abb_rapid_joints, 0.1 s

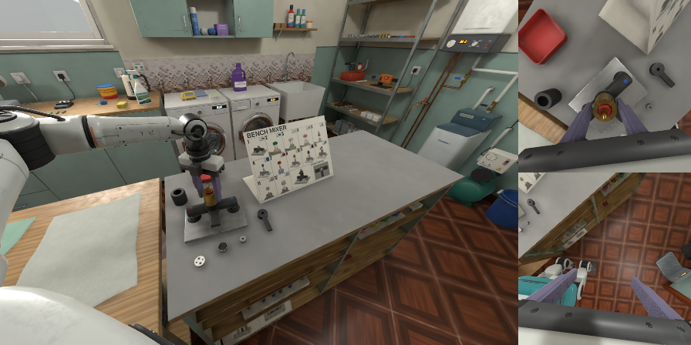R joints 10 132 23 109 -38 102 -150, 290 -332 431, 0 0 -100, 0 -100 0, 128. L joints 101 59 -110 91 -84 79 -145, 488 362 111, 0 0 -100, 7 -100 0, 58. Torso joints 375. Base. Head 22 38. Camera 150 33 557, 73 30 -61, 38 -93 0
T_ROB_R: MoveAbsJ [9.7,131.9,23.2,108.9,-38.5,101.9,-149.9], vmax, fine, tool0;
T_ROB_R: g_MoveTo 128.0;
T_ROB_L: MoveAbsJ [100.8,58.7,-110.4,91.1,-84.4,78.8,-145.4], vmax, fine, tool0;
T_ROB_L: g_MoveTo 57.7;
Set_torso [375.0];
Set_base [0.0,0.0,0.0];
Set_head [22.3,37.9];

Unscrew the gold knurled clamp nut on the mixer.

T_ROB_L: MoveAbsJ [100.8,58.7,-110.4,91.1,-84.4,78.8,-145.3], vmax, fine, tool0;
T_ROB_L: g_MoveTo 36.7;
Set_base [-0.1,0.0,0.0];
Set_head [22.2,37.9];
